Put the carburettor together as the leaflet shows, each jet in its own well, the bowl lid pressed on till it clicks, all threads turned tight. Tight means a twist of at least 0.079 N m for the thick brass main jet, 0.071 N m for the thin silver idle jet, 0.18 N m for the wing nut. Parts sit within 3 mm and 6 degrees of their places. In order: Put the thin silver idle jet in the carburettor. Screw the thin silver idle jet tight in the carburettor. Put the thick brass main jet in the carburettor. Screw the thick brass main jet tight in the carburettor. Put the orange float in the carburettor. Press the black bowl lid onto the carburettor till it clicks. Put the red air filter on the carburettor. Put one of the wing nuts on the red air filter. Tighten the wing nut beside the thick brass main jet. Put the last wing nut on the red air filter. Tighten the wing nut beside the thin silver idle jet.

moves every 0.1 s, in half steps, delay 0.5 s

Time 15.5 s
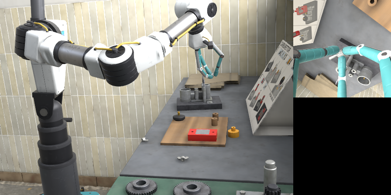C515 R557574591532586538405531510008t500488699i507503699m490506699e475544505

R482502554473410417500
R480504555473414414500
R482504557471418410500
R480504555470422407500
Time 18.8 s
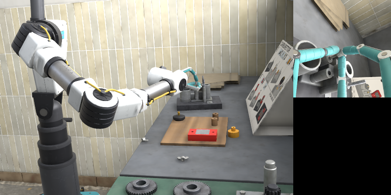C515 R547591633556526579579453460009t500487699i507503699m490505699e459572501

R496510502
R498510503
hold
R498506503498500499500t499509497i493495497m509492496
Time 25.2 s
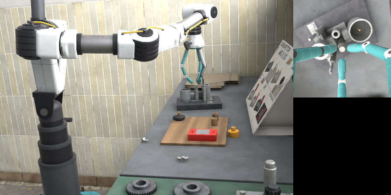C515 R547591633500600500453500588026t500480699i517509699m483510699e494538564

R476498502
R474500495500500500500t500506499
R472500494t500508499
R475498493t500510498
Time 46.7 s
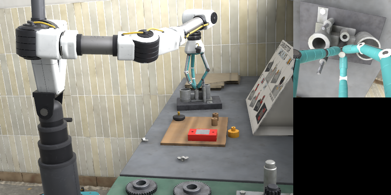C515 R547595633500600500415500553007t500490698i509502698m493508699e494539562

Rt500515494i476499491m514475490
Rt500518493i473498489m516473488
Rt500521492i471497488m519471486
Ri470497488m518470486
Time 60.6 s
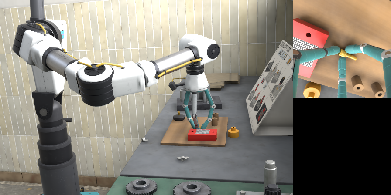C515 R537611547503600509531491595013t500489699i512507700m488507700e461553492

R499426502m513493495
R498420503
R498436503t500508497
hold
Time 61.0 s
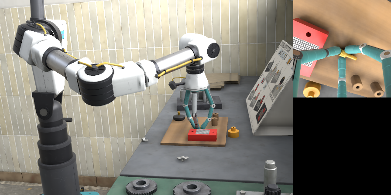C515 R537609547503600509531491595009t500491699i510505699m489506699e462552492

hold
hold
hold
hold
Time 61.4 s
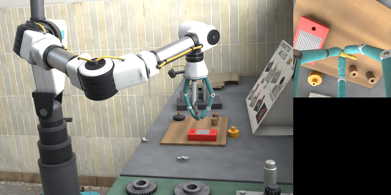C515 R537598547503600509531491595008t500492698i510505699m490506699e463548492

R499454517503484492500
R500412533508468486500
R499378547511454478500
R499374554511448476500
R500386563510440470500
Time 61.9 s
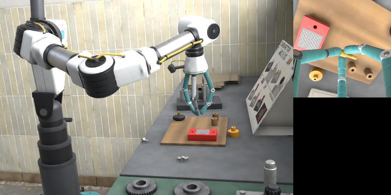C515 R537597547503600509531491595008t500492698i510505699m490506699e464547492

R501404571510432464500
R500428583508420456500i486494495
R500452593507412448500
R501474604503406437500
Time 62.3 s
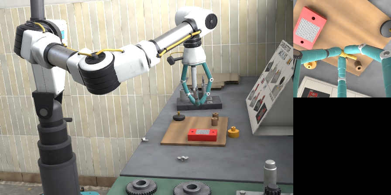C515 R538584552509599514513485598008t500492698i510505699m490506699e465542492

R502488610500402427500
R502496612495402421500
R503502615489404416500
R503502618485408411500
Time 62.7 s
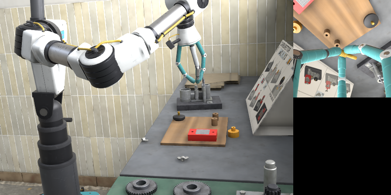C515 R539570562519595523478481596008t500492698i510505699m490506699e466540493

R503504618480414407500
R503506618477420402500
R503512615472426398500
R502530612469434399500e484554511
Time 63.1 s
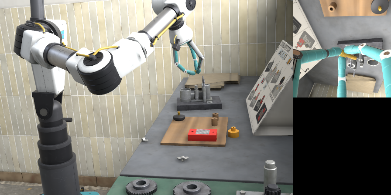C515 R541567582539583541424504565008t500492698i510505699m490506699e463547492

R501552607468444403500e483556512
R502576597470454411500
R500592586474464422500
R499594560481476443500
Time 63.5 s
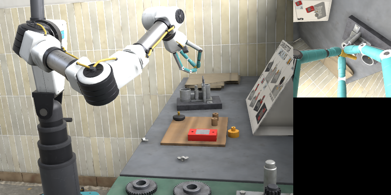C515 R544566602554564555417552522008t500492698i510505699m489506699e461556493

R496586538488486466500
R497558518493494482500t500507498m514493495
hold
hold
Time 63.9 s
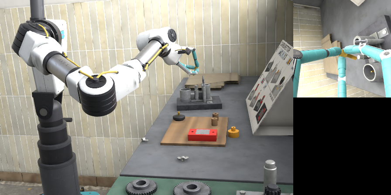C515 R545574619564543564453587488008t500492698i510505699m489506699e459565496

R498502503
hold
hold
R499500502501500498500
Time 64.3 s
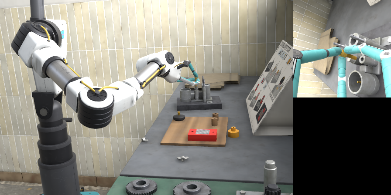C515 R546586625566534567473594478008t500492698i510505699m490506699e456572498

R497506498502498494500
R495510496504498491500
R495512496504498491500
R496508499
R498504503501500496500
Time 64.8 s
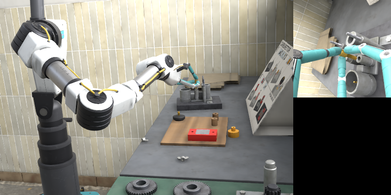C515 R546587625567534566474594478008t500492698i510505699m490506699e456573499

R500502507
hold
R500500507
hold
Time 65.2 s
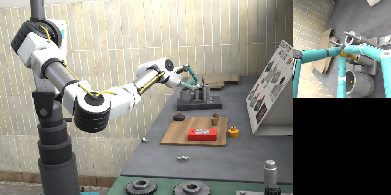C515 R545588624567530568478595480008t500492698i510505699m490506699e454575497

R498500503
R499502502
R499504502e500492493
R499508502
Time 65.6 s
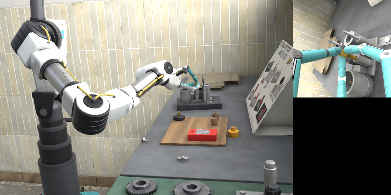C515 R546589625568529568479596480008t500492698i510505699m490506699e453576498

R499510502
R496514502
R496512502
hold
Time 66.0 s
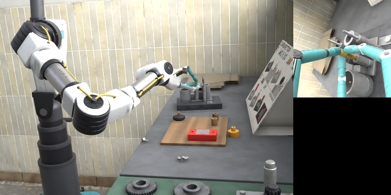C515 R546589625568529568479596480008t500492698i510505699m490506699e453576498

hold
hold
hold
Rt500504499i492497497m508496497
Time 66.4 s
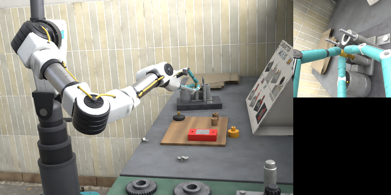C515 R546591625568529568479596480008t500492698i510505699m490506699e453576498

Rt500501500i499500500m501500500
Rt500499500i501500500m499500500
Rt500498500i501501500m499501500
Rt500498500i501501500m499501500
Rt500497500i502501500m498501500
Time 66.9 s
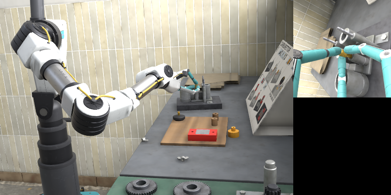C515 R545592625568529568479596480008t500492698i510505699m490506699e453576498

Ri502501500
hold
Rt500497500
Ri501501500
